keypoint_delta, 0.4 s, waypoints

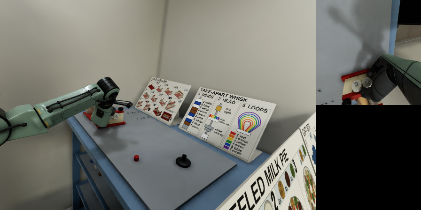R -217 297 777, -2 30 95, -41 87 -29, 25, tips 20 25 148, 20 86 149, 8 52 83, -13 49 72. Base. Camera 370, 3 25 97, 99 -13 0

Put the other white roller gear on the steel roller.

R506500492499504500502496502t500501500i500500501m500500506r500499506 B500500500
